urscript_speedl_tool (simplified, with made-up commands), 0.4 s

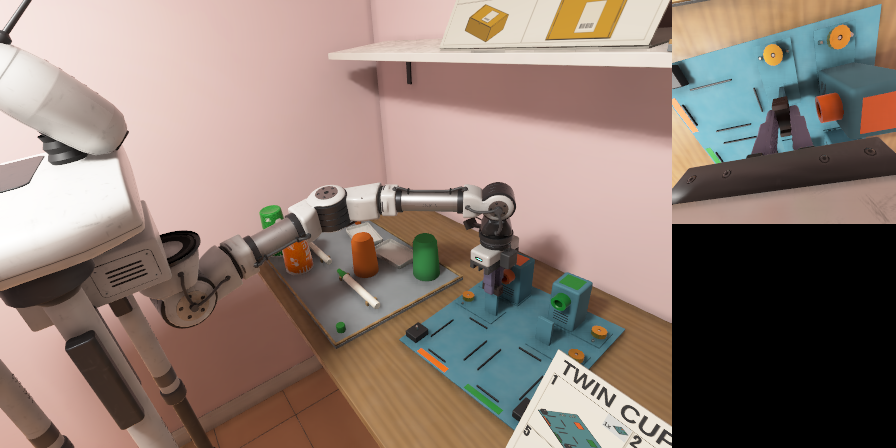R 283 611 719, 1 100 0, 82 -1 58, 17. Base. Camera 1508, -7 48 88, 99 15 0

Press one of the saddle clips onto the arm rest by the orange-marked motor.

speedl(in_tool([0.000, 0.000, 0.018, 0.00, 0.00, 0.00]), a=5)
rq_move(255)
set_base([0.000, 0.000, 0.000])
